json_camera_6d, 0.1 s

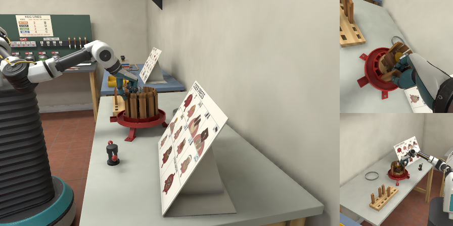R -187 -71 1068, 1 95 32, 73 -23 64, 10, tips 15 34 124, 23 59 125, 6 59 125, -10 43 56, -22 42 51. Base. Camera 454, 0 -94 -33
{"arm": {"position": [-0.187, -0.071, 1.068], "rotation": [-0.680, -0.229, 0.697, 0.733, -0.225, 0.641], "gripper": 0.010, "thumb": [0.015, 0.034, 0.124], "index": [0.023, 0.059, 0.125], "middle": [0.006, 0.059, 0.125], "ring": [-0.010, 0.043, 0.056], "little": [-0.022, 0.042, 0.051]}, "base": [0.000, 0.000, 0.000]}

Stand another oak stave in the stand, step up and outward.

{"arm": {"position": [-0.187, -0.077, 1.066], "rotation": [-0.680, -0.230, 0.697, 0.734, -0.225, 0.641], "gripper": 0.010, "thumb": [0.015, 0.033, 0.124], "index": [0.023, 0.060, 0.125], "middle": [0.006, 0.060, 0.125], "ring": [-0.011, 0.043, 0.056], "little": [-0.021, 0.041, 0.052]}, "base": [0.000, 0.000, 0.000]}
